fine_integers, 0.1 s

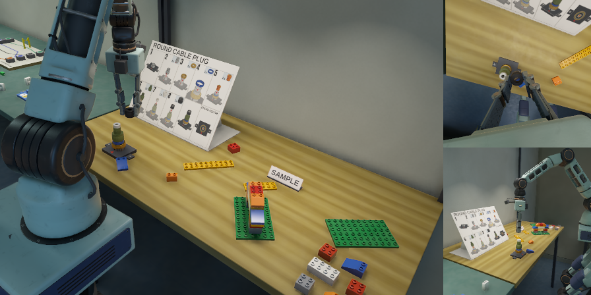R 459 277 163, 0 0 -100, 47 -88 0, 30. Base. Camera -255 -509 661, 73 45 -52, 56 -83 6
45886,27688,16344,30499,7534,8,3011,0,0,0

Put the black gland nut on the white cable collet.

44029,30981,15271,29680,10362,-7,2432,-1,-1,0
